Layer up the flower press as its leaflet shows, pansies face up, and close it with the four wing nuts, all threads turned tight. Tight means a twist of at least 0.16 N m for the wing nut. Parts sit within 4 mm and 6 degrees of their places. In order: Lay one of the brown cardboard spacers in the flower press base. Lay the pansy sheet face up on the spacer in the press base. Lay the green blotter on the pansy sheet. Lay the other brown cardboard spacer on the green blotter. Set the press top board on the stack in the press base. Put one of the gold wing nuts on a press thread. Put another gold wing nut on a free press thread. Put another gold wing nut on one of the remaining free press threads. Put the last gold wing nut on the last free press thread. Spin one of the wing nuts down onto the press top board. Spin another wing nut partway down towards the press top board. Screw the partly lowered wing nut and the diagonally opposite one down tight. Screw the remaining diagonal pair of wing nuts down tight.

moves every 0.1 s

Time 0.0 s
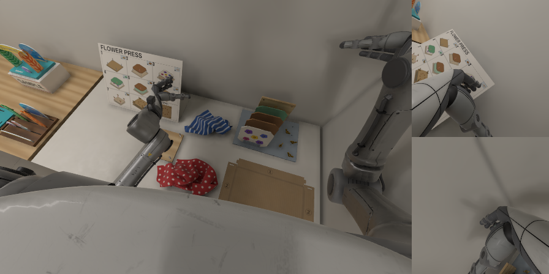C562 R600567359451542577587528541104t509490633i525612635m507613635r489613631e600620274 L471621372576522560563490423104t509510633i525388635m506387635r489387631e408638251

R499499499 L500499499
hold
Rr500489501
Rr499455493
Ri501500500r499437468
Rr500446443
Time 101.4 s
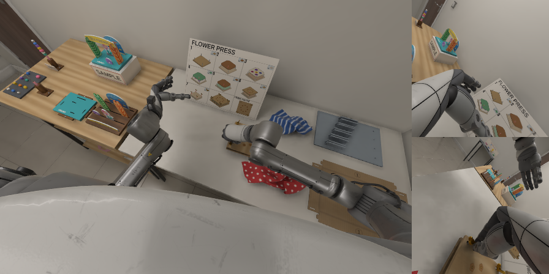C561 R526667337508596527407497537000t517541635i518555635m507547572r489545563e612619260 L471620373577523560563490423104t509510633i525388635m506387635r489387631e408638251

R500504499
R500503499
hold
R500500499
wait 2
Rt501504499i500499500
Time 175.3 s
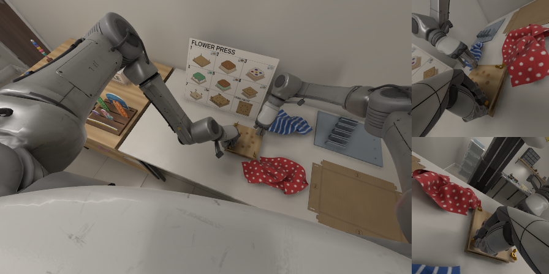C562 R564669350500600500439500420000t518547634i525557636m508558635r489547560e607576307 L523670332500600501413500451005t517460635i526439636m507440637r489456571e441562350

Rt503529484 L500500499500514500500t501494498i499504498m500503498
Rt503529484 L500500499500532500500t502481493i498509496m499508495r500500498
Rt503529485 L500499499500548500500t504470487i496513493m499511493r500500497
Rt503529485 L500499499500556500500t504468485i496516493m499512493r500500497
Rt503529485 L499501499499560501500t503475488m499511494r500500497
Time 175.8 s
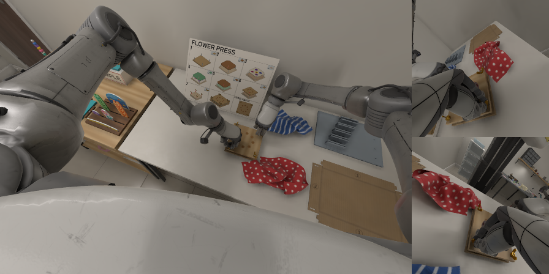C562 R564669350500600500439500420000t518547633i525557636m508558635r489547560e607576307 L524670332500600501402500521000t518453632i525440636m506444634r489456568e438559350

Rt503529485 L499501499499561501500t503475488i497516493r500500497
Rt503529485 L500501499499561500500t502476488r500500497
Rt502529485 L500501499499561500500t502476488r500500497
Rt502529485 L500501499500561500500t502476488r500499497
Rt502529485 L500501499500561500500t502476488r500499497
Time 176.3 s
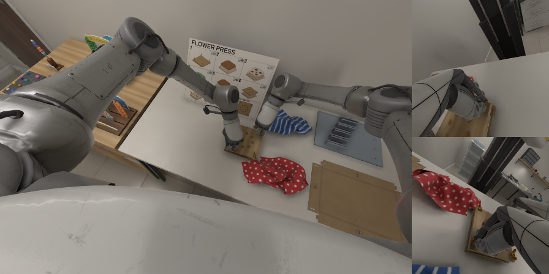C562 R563669349500600500439500420000t518547633i525557636m508558635r489547560e607576307 L523670332501600501476499597000t518453633i526441636m505445634r489456563e454564348

Rt502529485 L500501498500561501500t502476488r500499497
Rt502529485 L500500498500562501500t502476488r500499498e558506483
Rt502529485i497485494 L500500498500559501500t502476488e550507482
Rt502529485 L500500498500555501500t502476488r499498499
Rt502529485 L500500498500540501500t501487495i498508497m501505497r500499500e529501487
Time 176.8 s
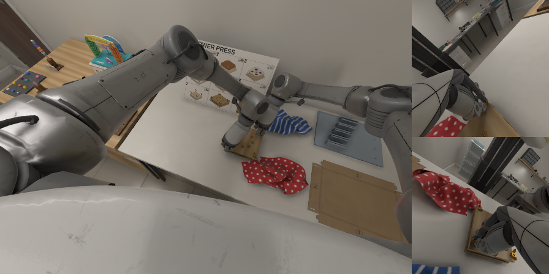C562 R563669350500600500439500420000t518548633i526557636m508558635r489547560e606576307 L523670332501600501571499570000t518453633i526441636m505445633r489454560e479565341

Rt502529485 L500499498500519501500t500501500i500501500m500501500r500501500
Rt502529485i496486494 L499495499500503501500i500499500m500499500
Rt502529485 L499491499500496501500t500501500
Rt503529485 L500489499500487500500t500501500i500499500m500499500
Rt503529485 L500490500500473500500t500502500i500498500m500498500
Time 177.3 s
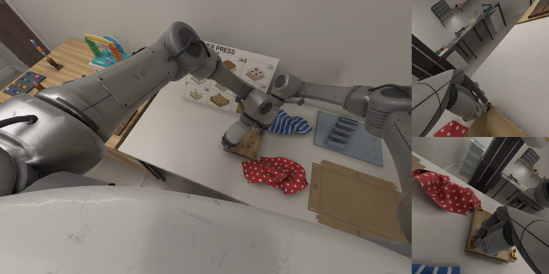C562 R563669350500600500439500420000t518548633i527557636m508558635r489547560e606576307 L523666332500600501568500574000t518454633i526439636m505444634r489455561e480563341

Rt503529485 L499494500500459500500t499507501i500495500m500493501r500501504
Rt503529484 L498498500500448499500t498511501i500492500m501489501r500501506
Rt503529484 L498500500500441499500t498510501i500494500r500501506
Rt503529484 L498499500500439499500t499507501m501494501r500501506
Rt503529485 L499499499500439498500m501498501r500500505
